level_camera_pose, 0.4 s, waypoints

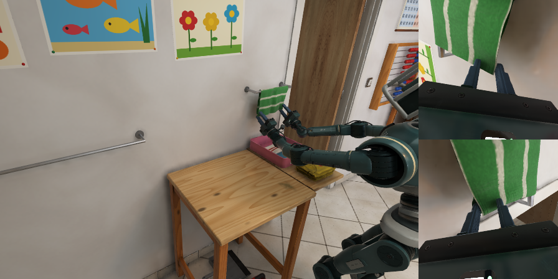R 489 473 1490, -46 -51 73, 27 -86 -43, 32. L 318 489 1383, -46 -50 73, -27 86 43, 30. Base. Camera 762, 0 43 90, 100 -1 0
R622618622454449573527414457032 L579622596454450573473586543030 B500500500

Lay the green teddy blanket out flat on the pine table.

R622617623455448572527415456029 L579621596455449573473586544030
